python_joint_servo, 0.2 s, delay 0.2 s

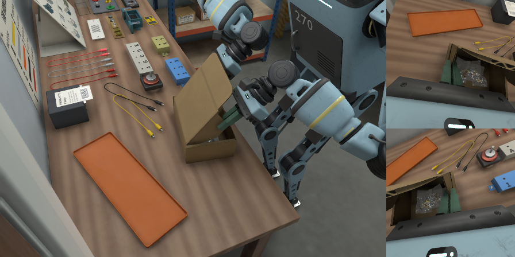R joints 106 12 -99 114 -144 101 111, 489 -12 133, 71 -11 -70, -16 -99 -1, 2. L joints 71 48 -58 129 -152 81 60, 521 189 139, 71 -10 -70, -14 -99 1, 2. Torso joints 433. Base. Camera 821 681 729, -27 -63 -73, -93 38 2
right.servo_j([1.855, 0.206, -1.733, 1.992, -2.506, 1.762, 1.946])
right.gripper.move(0.002)
left.servo_j([1.245, 0.839, -1.014, 2.247, -2.658, 1.418, 1.046])
left.gripper.move(0.002)
torso.move(0.433)
base.move(0.000, 0.000, 0.000)

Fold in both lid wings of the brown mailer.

right.servo_j([1.852, 0.215, -1.727, 1.994, -2.495, 1.745, 1.939])
right.gripper.move(0.000)
left.servo_j([1.252, 0.830, -1.019, 2.233, -2.649, 1.432, 1.039])
left.gripper.move(0.000)
